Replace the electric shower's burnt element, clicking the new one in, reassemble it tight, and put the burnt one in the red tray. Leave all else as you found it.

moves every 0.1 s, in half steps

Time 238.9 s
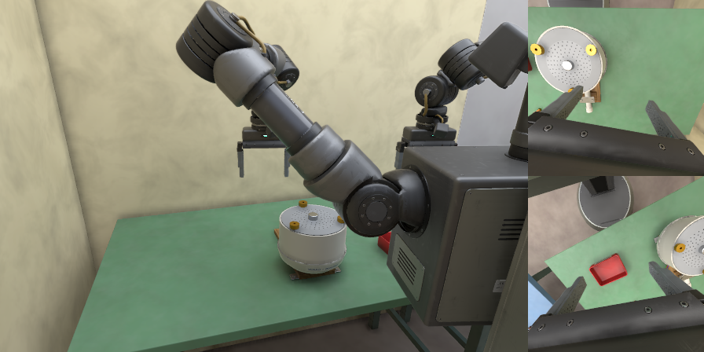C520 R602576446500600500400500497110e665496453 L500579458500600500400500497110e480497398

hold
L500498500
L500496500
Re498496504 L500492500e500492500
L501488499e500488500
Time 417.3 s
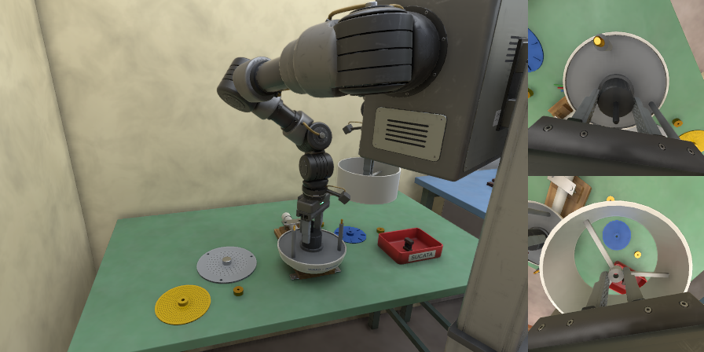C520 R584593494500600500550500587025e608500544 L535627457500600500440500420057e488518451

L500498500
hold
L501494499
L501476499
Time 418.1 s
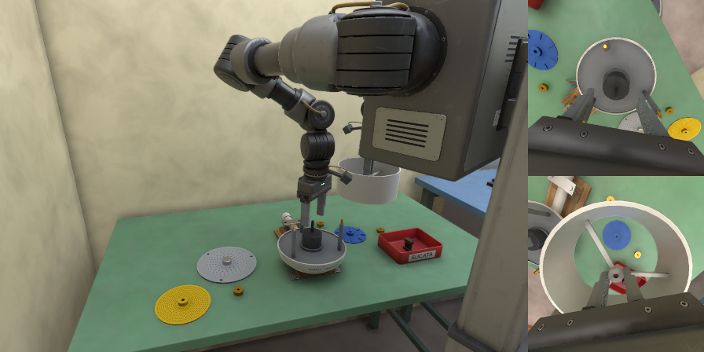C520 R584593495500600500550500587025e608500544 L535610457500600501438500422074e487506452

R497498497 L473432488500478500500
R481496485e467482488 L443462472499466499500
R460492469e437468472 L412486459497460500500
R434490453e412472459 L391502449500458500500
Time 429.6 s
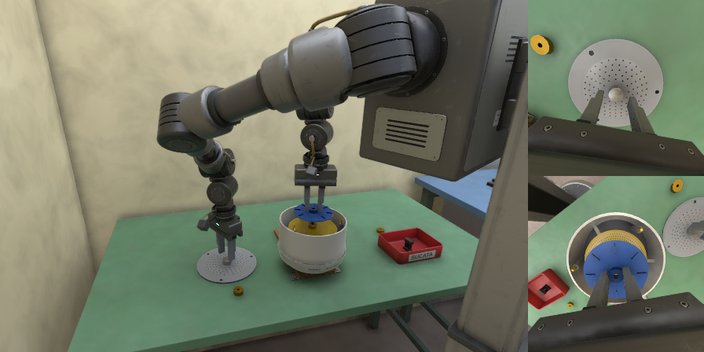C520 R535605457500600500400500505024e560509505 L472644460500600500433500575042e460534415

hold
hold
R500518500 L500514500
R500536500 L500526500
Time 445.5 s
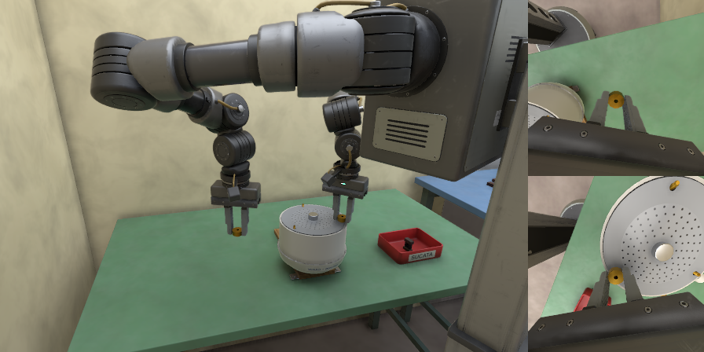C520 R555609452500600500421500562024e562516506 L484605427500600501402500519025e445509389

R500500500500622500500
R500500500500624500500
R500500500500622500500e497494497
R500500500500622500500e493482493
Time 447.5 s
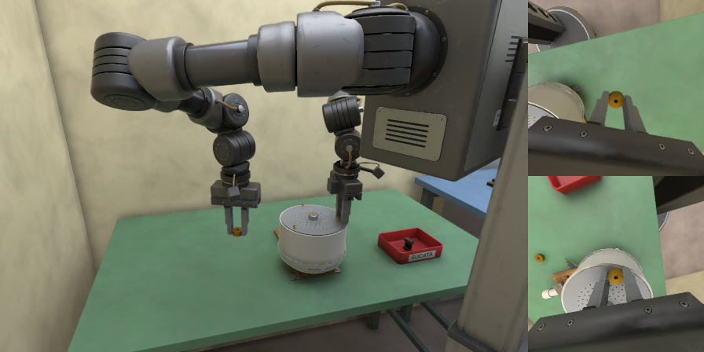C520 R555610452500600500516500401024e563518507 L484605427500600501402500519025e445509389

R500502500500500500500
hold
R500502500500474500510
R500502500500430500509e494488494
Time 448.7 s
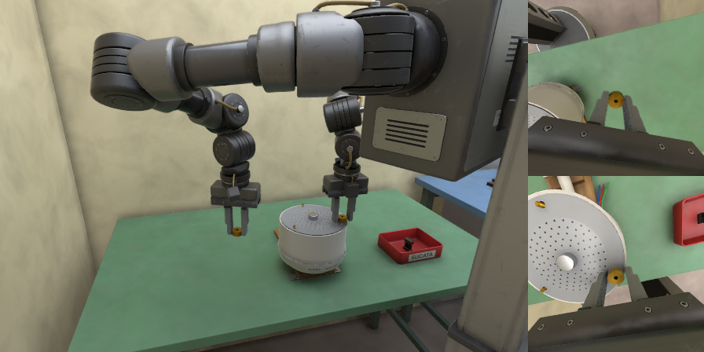C520 R555610452500600500594500533033e560512505 L484605427500600501402500519025e445509389

R500500500500376500500
R500500500500378500500
R500500500500378500500
R500500500500378500500
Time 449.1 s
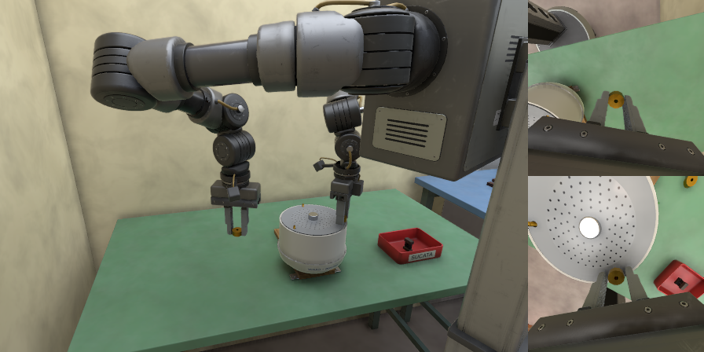C520 R555610452500600500539500592033e560511504 L484605427500600501402500519025e445509389

R500498500500376500500e506512508
R500498500500376500500
R501500501500378500500
R501500501500378500500
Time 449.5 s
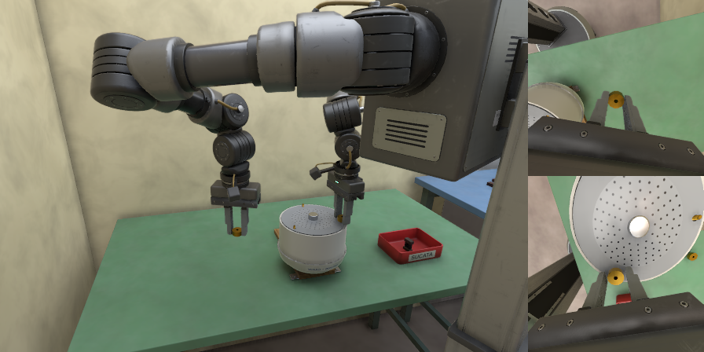C520 R555610452500600500458500591033e560512505 L484605427500600501402500519025e445509389

R501500499500378500500e503508503
R501500499500376500500
R500500500500376500500
R500500503500378500500
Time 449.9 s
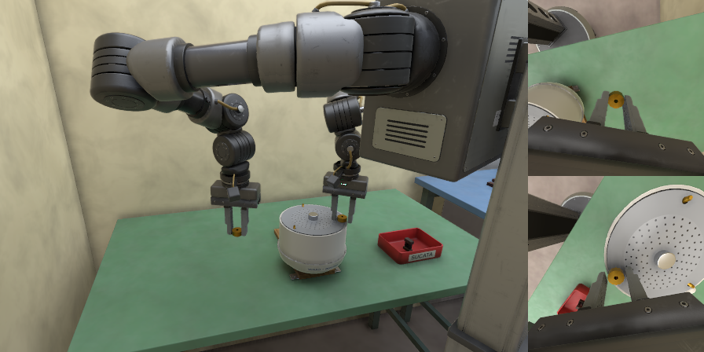C520 R555610452500600500404500529033e560512505 L484605427500600501402500519025e445509389

R500500500500380500500e501502501
R501500499500378500500e506512508
R501500499500376500500
R500500500500378500500
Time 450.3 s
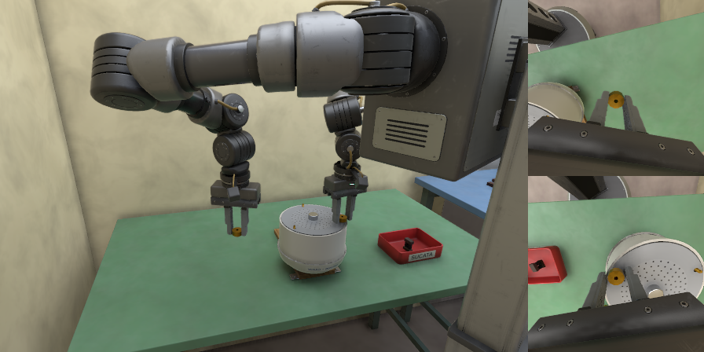C520 R555610452500600500414500449033e561512505 L484605427500600501402500519025e445509389

R500500500500428500467
R500500500500514500500
R500500500500588500500
R500500500500618500500
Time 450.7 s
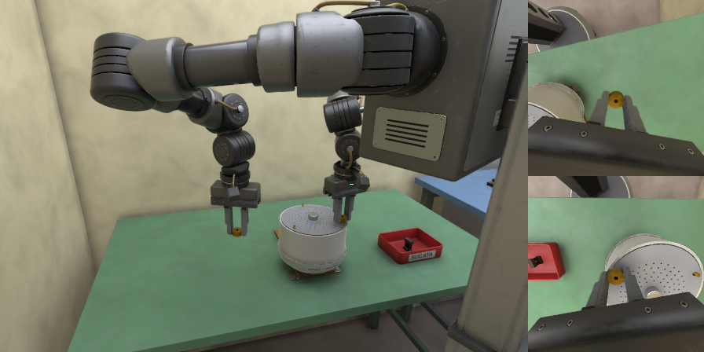C520 R555610452500600500407500463026e561512505 L484605427500600501402500519025e445509389

R500500500500622500500
R500500500500622500500
R500500500500622500500
R500500500500622500500
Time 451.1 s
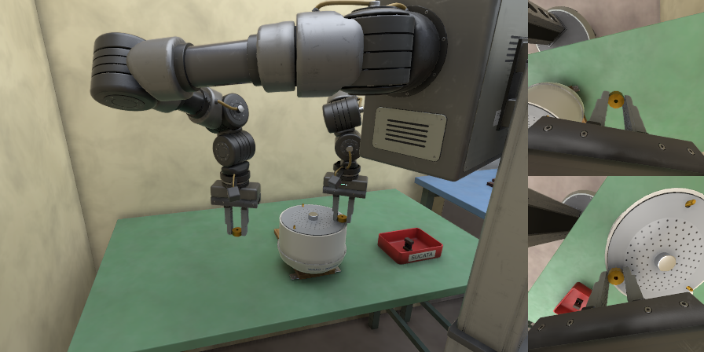C520 R555610452500600500410500544025e562516506 L484605427500600501402500519025e445509389

R500500500500622500500e501504501
R500500500500624500500e494484497
R500500500500624500500
R500500500500624500500
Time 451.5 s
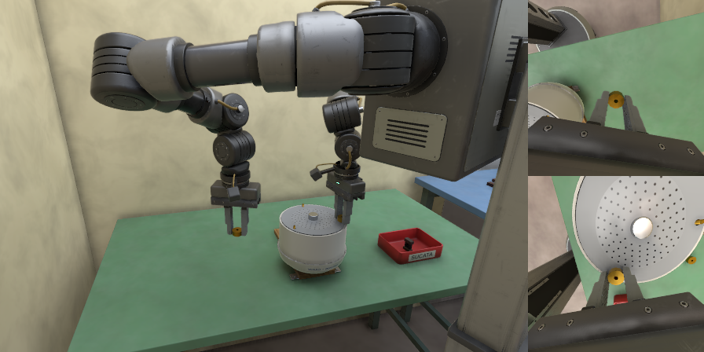C520 R555610452500600500472500596025e562516506 L484605427500600501402500519025e445509389

R500500500500622500500
R500500500500622500500e497494497
R500500500500622500500e494486494
R500500500500624500500
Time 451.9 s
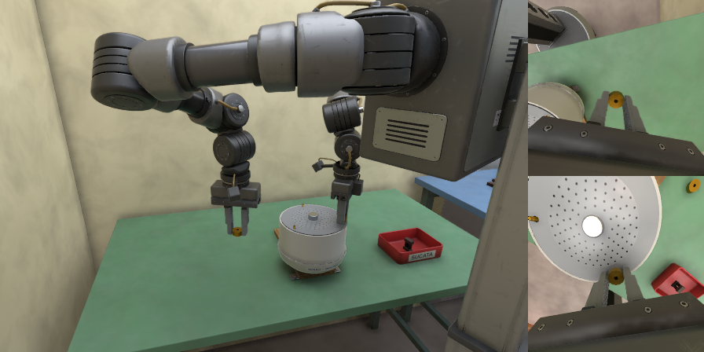C520 R555610452500600500553500585025e562516506 L484605427500600501402500519025e445509389

R500500500500622500500
R500500500500622500500e503510500
R500500500500622500500e494486494
R500500500500624500500
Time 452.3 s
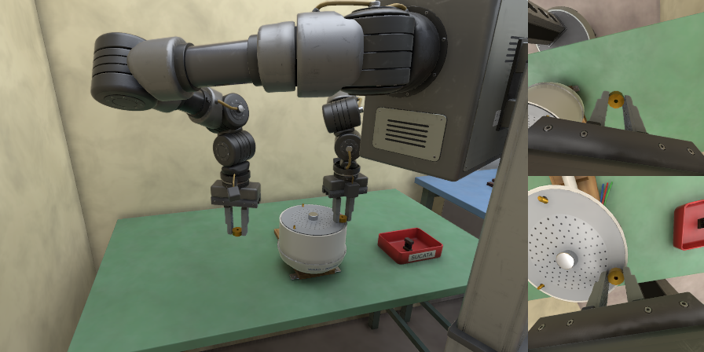C520 R555610452500600500598500518025e562516507 L484605427500600501402500519025e445509389

R500500500500622500500e500498500
R500500500500622500500
R500500500500622500500e500504497
R500500500500622500500e496490496
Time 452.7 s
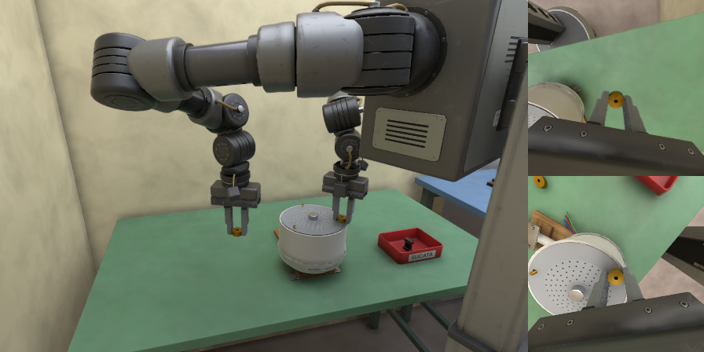C520 R555610452500600500579500439025e562517507 L484605427500600501402500519025e445509389

R500500500500622500500
R500500500500622500500
R500500500500598500500
R500500500500552500500
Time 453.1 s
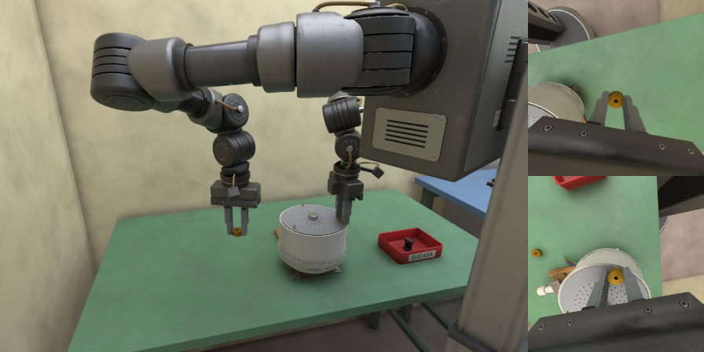C520 R555610452500600500519500402025e563518507 L484605427500600501402500519025e445509389

hold
hold
hold
R500500500500454500510e494488494
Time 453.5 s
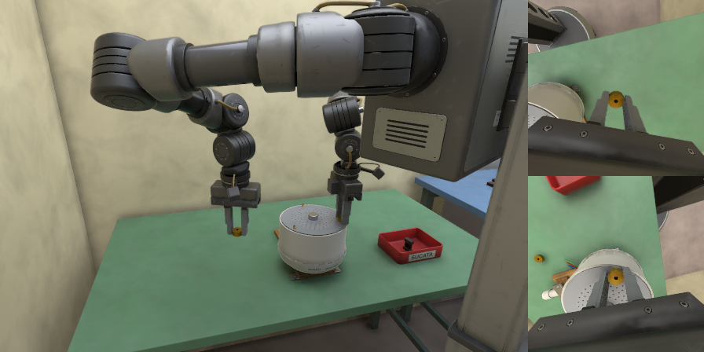C520 R555610452500600500518500402025e563518507 L484605427500600501402500519025e445509389

R500500500500408500507
R500500500500382500500
R500500500500378500500
R501500499500376500500e491480492
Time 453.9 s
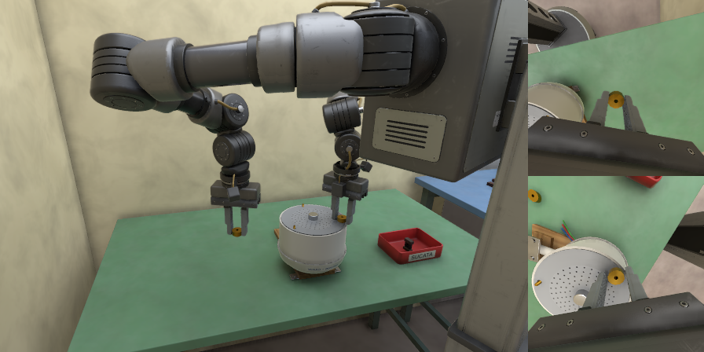C520 R555610452500600500582500443032e562515506 L484605427500600501402500519025e445509389

R500500500500378500500
R500498500500376500500
R500498500500376500500
R501500501500376500500e503506503
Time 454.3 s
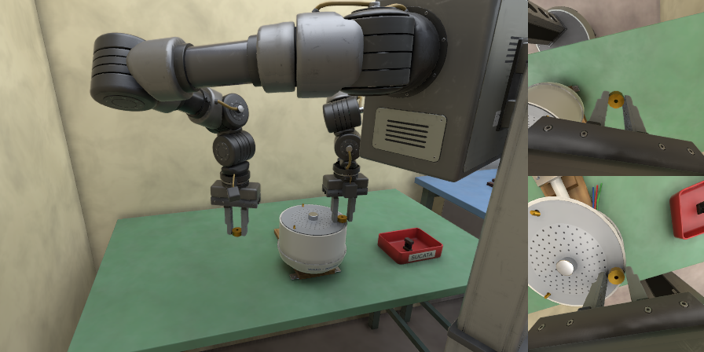C520 R555610452500600500597500523032e560512505 L484605427500600501402500519025e445509389

R501500501500378500500
R501500499500378500500
R500500500500378500500
R500500500500378500500e501504501
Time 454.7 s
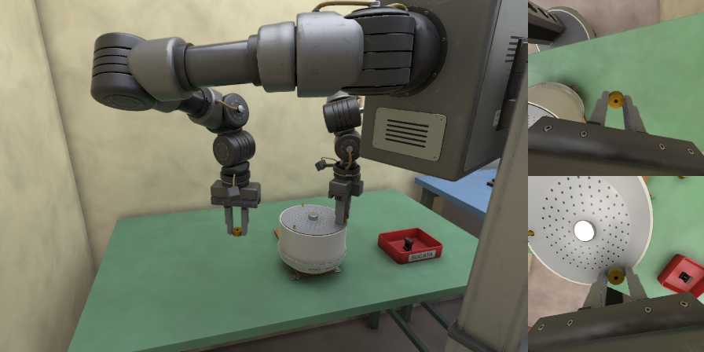C520 R555610452500600500548500588032e560511505 L484605427500600501402500519025e445509389

R500500500500378500500
R501500499499378501500
R501500501499376501500
R500498500500378500500e501504501
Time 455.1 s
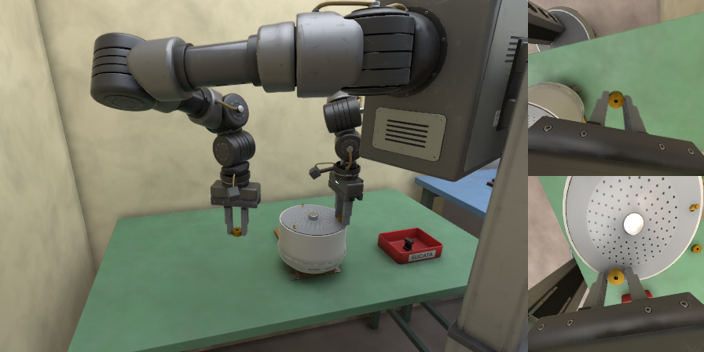C520 R555610452500600500467500594032e560511505 L484605427500600501402500519025e445509389

R500498500500378500500e506514506
R501500499500378500500
R501500501500378500500
R500500500500378500500
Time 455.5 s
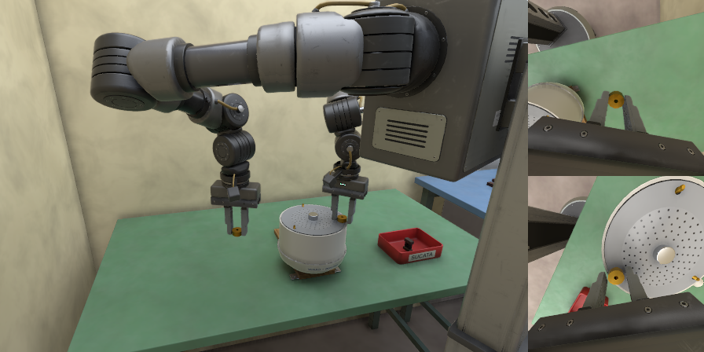C520 R555610452500600500408500540032e560512505 L484605427500600501402500519025e445509389

R500500500500378500500e503506503
R500500500500376500500
R500500500500376500500
R500500500500378500500
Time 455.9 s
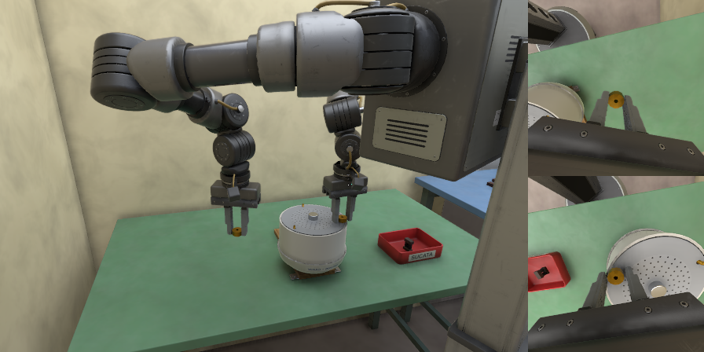C520 R555610452500600500409500458032e560512505 L484605427500600501402500519025e445509389

R500500500500392500467
R500500500500470500500
R500500500500556500500
R501500499500610500500
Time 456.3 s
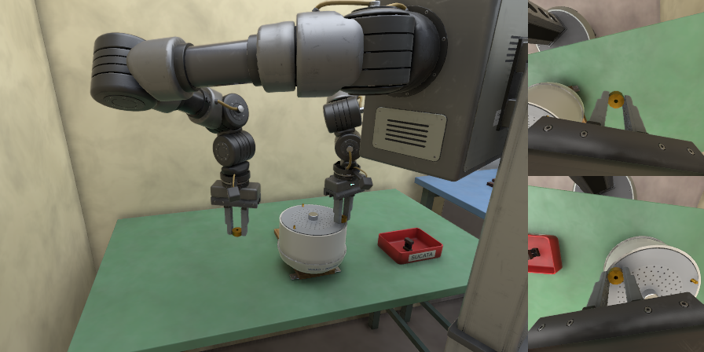C520 R555610452500600500412500453024e560511504 L484605427500600501402500519025e445509389

R501500499500622500500
R501500499500622500500
R501500499500622500500
R501500499500624500500
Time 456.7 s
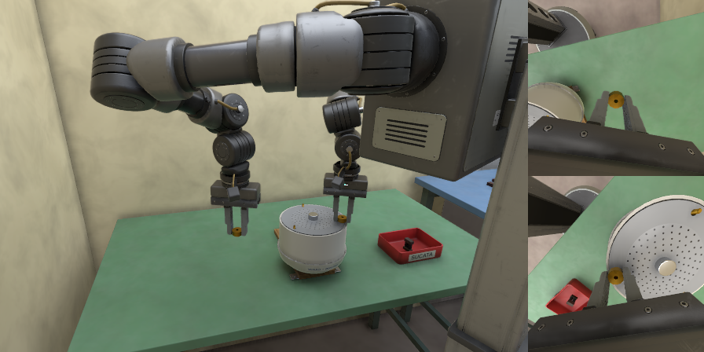C520 R555610452500600500406500534024e561515506 L484605427500600501402500519025e445509389

R499500499500622500500
R499500499500622500500
R499500499500622500500e496490496
R499500499500622500500
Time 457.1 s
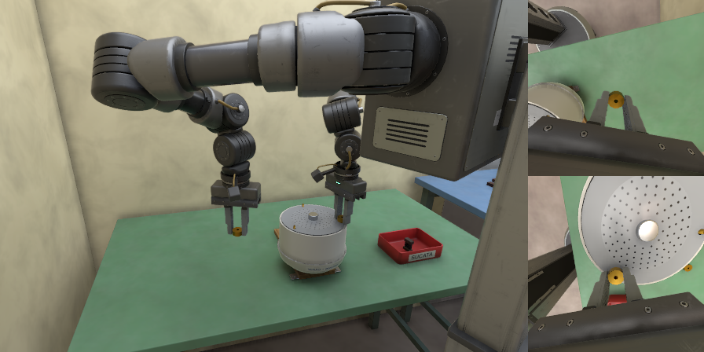C520 R555610452500600500462500593024e562517506 L484605427500600501402500519025e445509389

R499500499500624500500e499496499
R499500499501622501500
R500500500501622501500e500504500
R500500500500622500500e496488496
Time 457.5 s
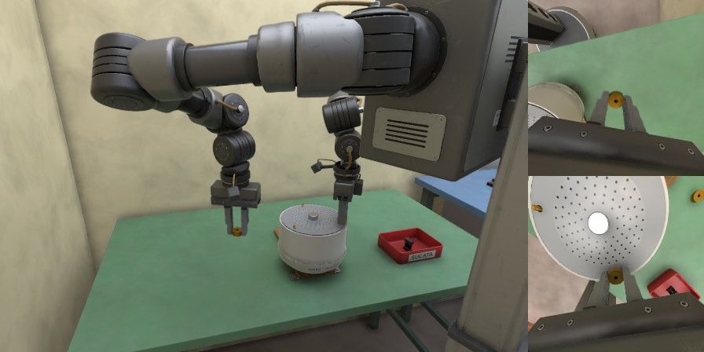C520 R555610452500600500543500590024e562517507 L484605427500600501402500519025e445509389

R500500500500624500500
R500500500500624500500
R500500500500622500500e503512500
R500500500500622500500e496492496
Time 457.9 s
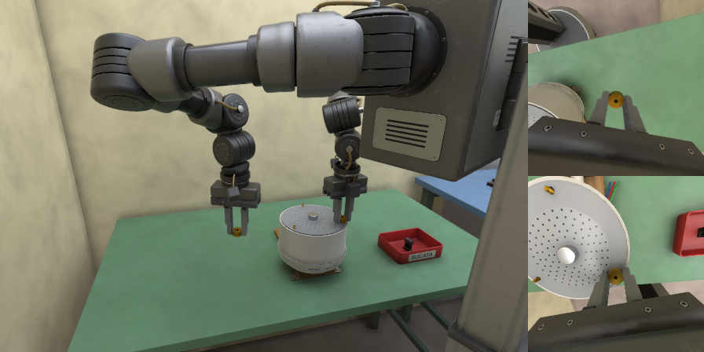C520 R555610452500600500596500528024e563517507 L484605427500600501402500519025e445509389

R500500500500622500500e494486494
R500500500500624500500
R500500500500622500500
R500500500500622500500e503510503
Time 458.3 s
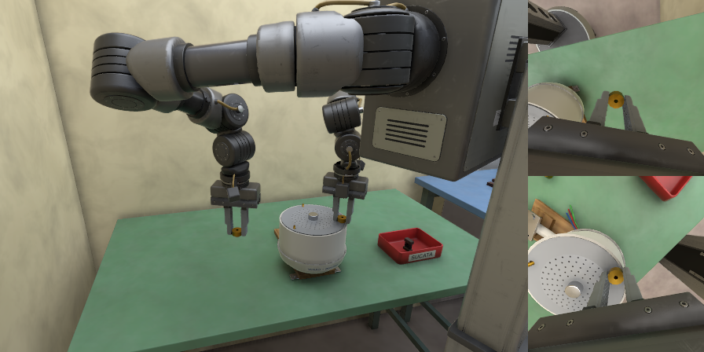C520 R555610452500600500585500448024e563517507 L484605427500600501402500519025e445509389

R500500500500622500500e494490494
R501500501500622500500e496486499
R501500501500616500500
R501500501500576500500
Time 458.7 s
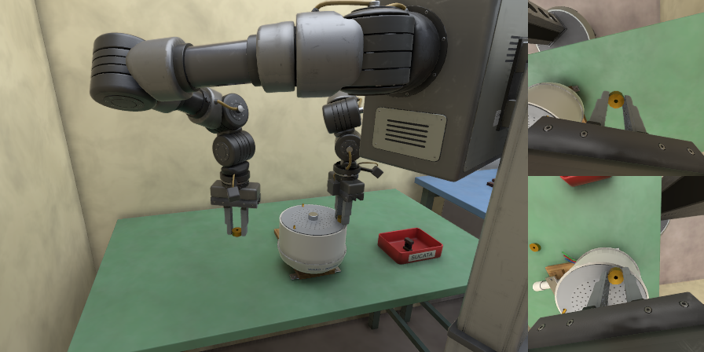C520 R555610452500600500523500403024e562516507 L484605427500600501402500519025e445509389

R500500500500534500500
hold
hold
hold
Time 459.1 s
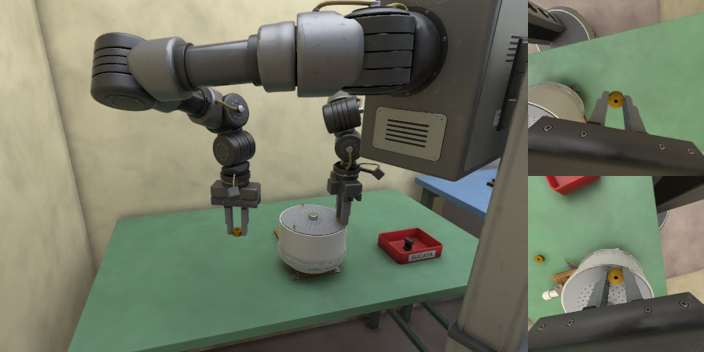C520 R555610452500600500515500401024e562517507 L484605427500600501402500519025e445509389

R501500499500452500510
R501500499500406500509e493482496
R500500500500380500500
R500500500500378500500
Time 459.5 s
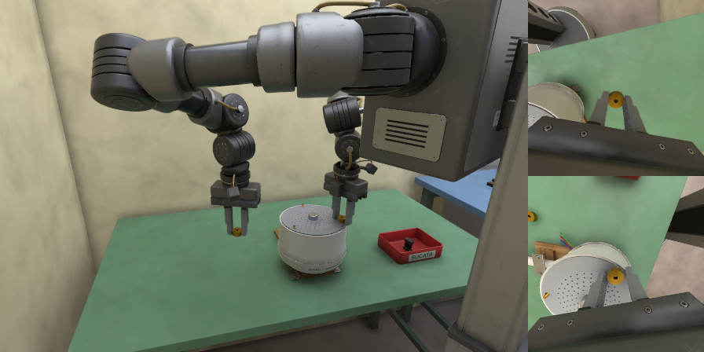C520 R555610452500600500569500428033e561515506 L484605427500600501402500519025e445509389

R501500501500378500500
R501500501500378500500
R501500501500376500500
R500498500500376500500e500502497
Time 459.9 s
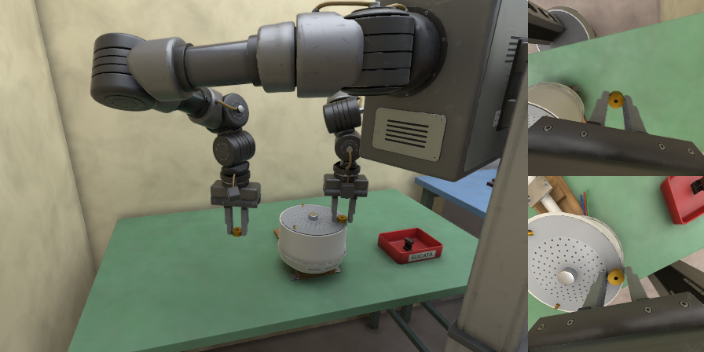C520 R555610452500600500600500503033e561512505 L484605427500600501402500519025e445509389

R500498500500378500500
R500500500500380500500
R500500500500378500500
R501500499500378500500e501506501
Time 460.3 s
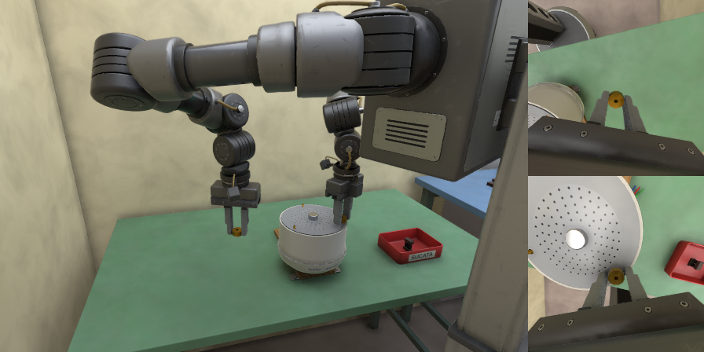C520 R555610452500600500565500576033e560512505 L484605427500600501402500519025e445509389

R500500500500376500500
R500500500500378500500
R501500501500378500500
R501500499500378500500e501504504
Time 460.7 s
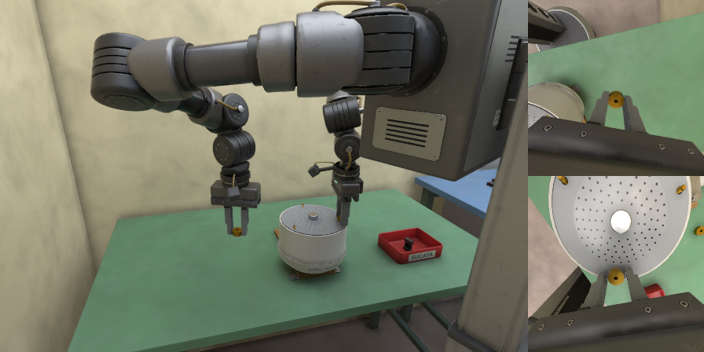C520 R555610452500600500488500599033e560511504 L484605427500600501402500519025e445509389

R500500500500378500500e506516506
R500500500499378501500
R501500501500378500500
R501498501500376500500
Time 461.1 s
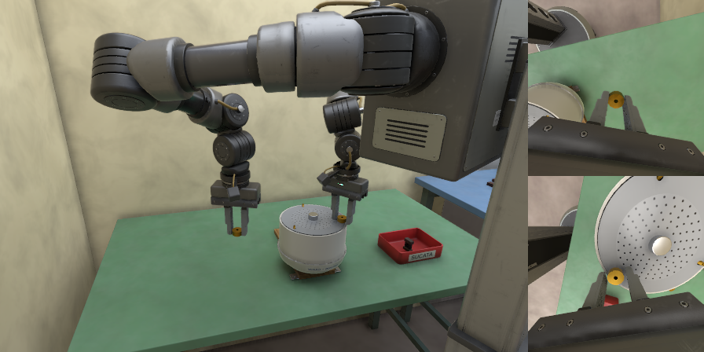C520 R555610452500600500418500557033e560512505 L484605427500600501402500519025e445509389

R501498499500378500500e503506503
R500500500500378500500
R500500500500378500500
R499500501500378500500
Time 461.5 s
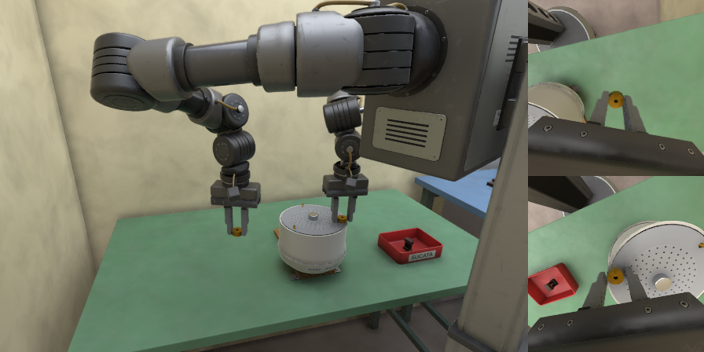C520 R555610452500600500403500478033e560512505 L484605427500600501402500519025e445509389

R501500499500378500500e500500503
R501500499500392500467e504512504
R501500499500468500500
R500500500500550500500
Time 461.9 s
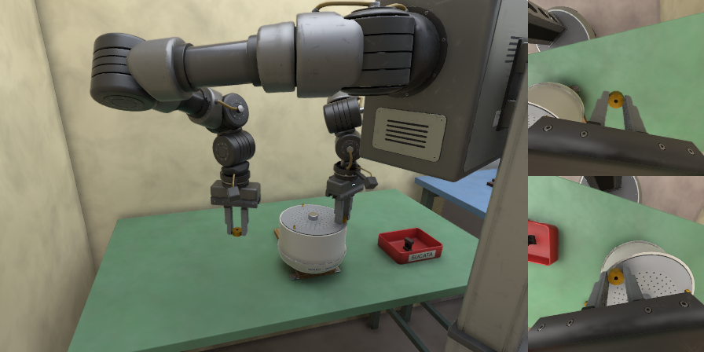C520 R555610452500600500422500437025e561513505 L484605427500600501402500519025e445509389

R500500500500602500500
R500500500500614500500
R500500500500614500500
R500500500500614500500
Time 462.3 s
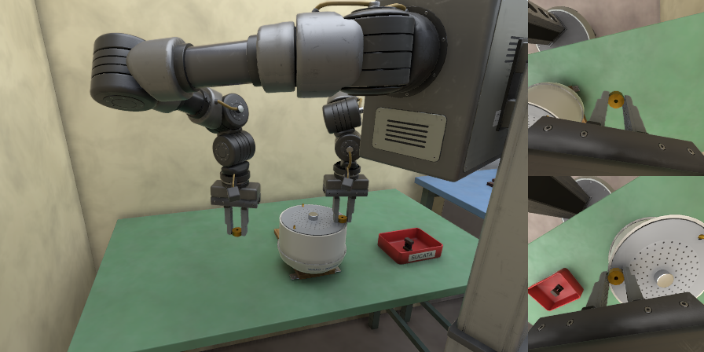C520 R555610452500600500400500508025e562516506 L484605427500600501402500519025e445509389

R500500500500614500500e500500500
R500500500500616500500e496488499
R501500501500616500500
R501500501500616500500
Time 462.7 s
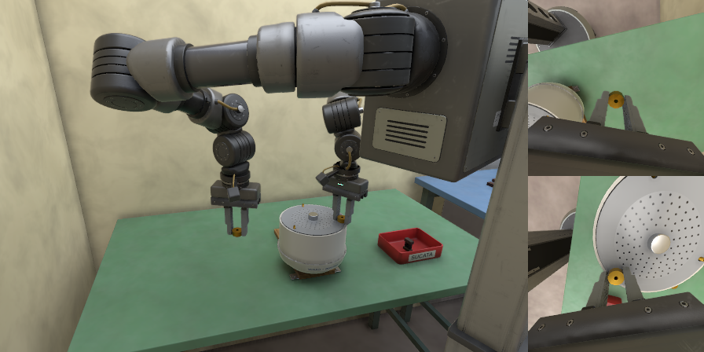C520 R555610452500600500435500576025e562516506 L484605427500600501402500519025e445509389

R501500501500614500500
R501500501500616500500e499494499
R501500501500614500500e494484494
R500500500500614500500
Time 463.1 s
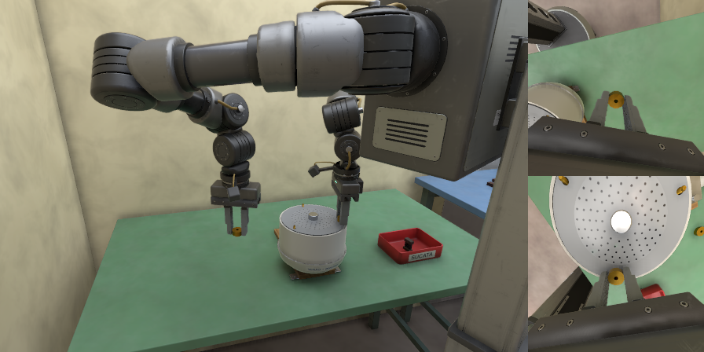C520 R555610452500600500507500600025e562516506 L484605427500600501402500519025e445509389

R501500499500616500500
R501500499500616500500e503512500
R501500499500614500500e494488494
R501500499500616500500e494486494
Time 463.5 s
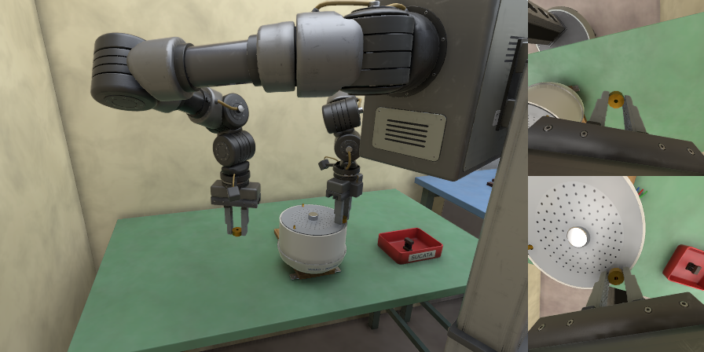C520 R555610452500600500576500565025e562517506 L484605427500600501402500519025e445509389

R501500499500616500500
R501500499500614500500
R501500499500614500500e503512500
R501500499500616500500e494490494
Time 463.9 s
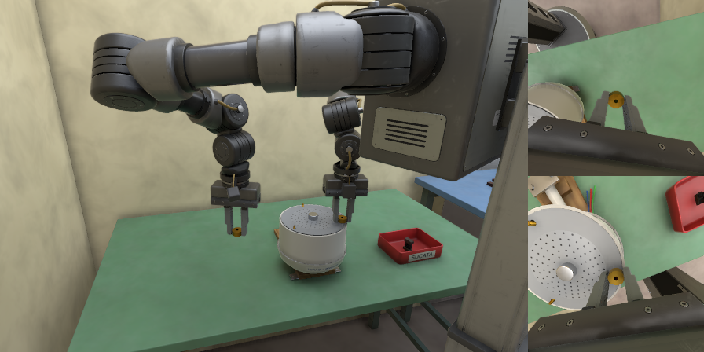C520 R555610452500600500600500493025e563518507 L484605427500600501402500519025e445509389

R501500499500616500500e493484493
R500500497500614500500
R499500499500616500500
R500500500500608500500
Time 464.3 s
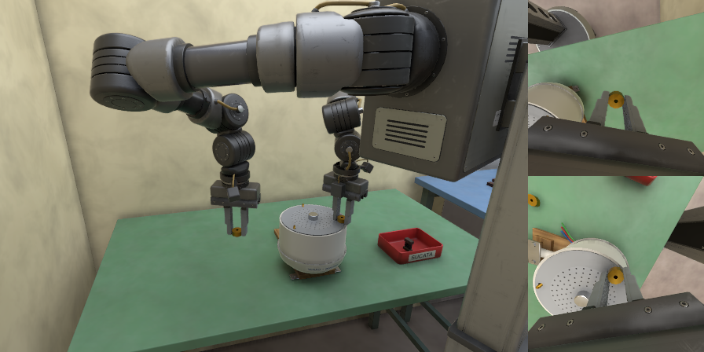C520 R555610452500600500566500425024e562517506 L484605427500600501402500519025e445509389

R501500501500572500500
R501500501500532500500
hold
hold
hold
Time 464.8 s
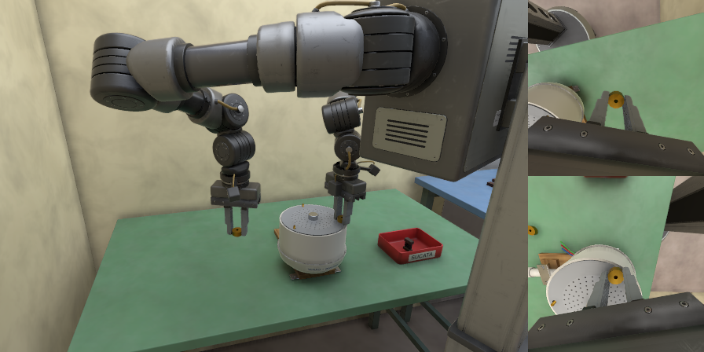C520 R555610452500600500548500412024e563519507 L484605427500600501402500519025e445509388

R501500501500502500518
R501498501
hold
R501496499
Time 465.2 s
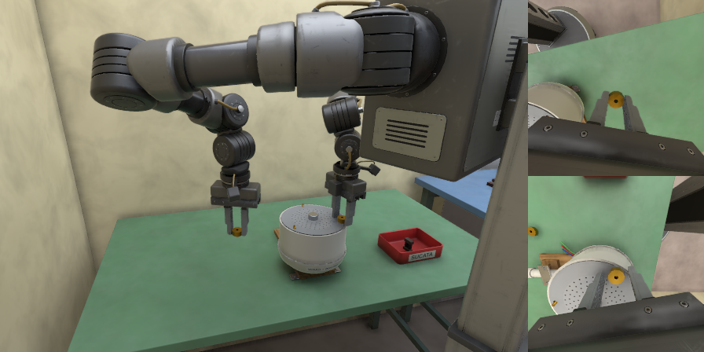C520 R555610452500600500548500412042e563518507 L484605427500600501402500519025e445509389

R501478499e490464496
R500458503500496500500e487436496 L504498501
R497454528500482500500e503430517 L518496507
R499464555500468500500e527446546 L536494515
